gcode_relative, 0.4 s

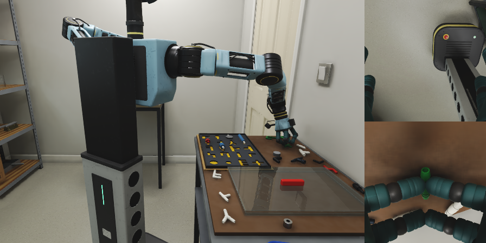R 468 -548 18, -12 -39 -91, 95 -30 0, 0, tips 19 -7 109, 19 8 109, -19 6 108, -19 -6 108. L 368 299 254, 0 0 -100, 0 -100 0, 112, tips 19 66 131, 19 -66 131, -19 -66 131, -19 66 131. Base. Camera -645 -620 430, 83 49 -29, 51 -86 1

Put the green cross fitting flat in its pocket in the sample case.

T1 G91 G1 X-0.3 Y0.3 Z12.4
T1 M100 (thumb) 0.0 -0.7 0.9
T1 M100 (index) 0.0 1.3 1.4
T1 M100 (middle) 0.0 1.7 1.4
T1 M100 (ring) 0.0 -1.7 1.4
